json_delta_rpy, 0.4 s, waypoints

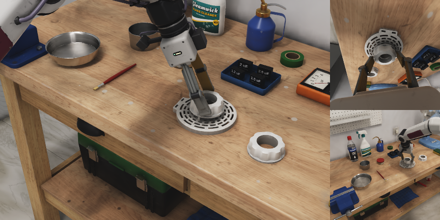R 738 -27 54, 20 -34 -92, 86 51 0, 78. Camera -15 -525 685, 62 51 -60, 63 -78 0

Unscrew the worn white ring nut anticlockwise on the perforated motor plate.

{"arm": {"position": {"x": -1.0, "y": 0.4, "z": -5.0}, "rotation": {"roll": 0.0, "pitch": 0.0, "yaw": 0.2}, "grip": 0.43}}
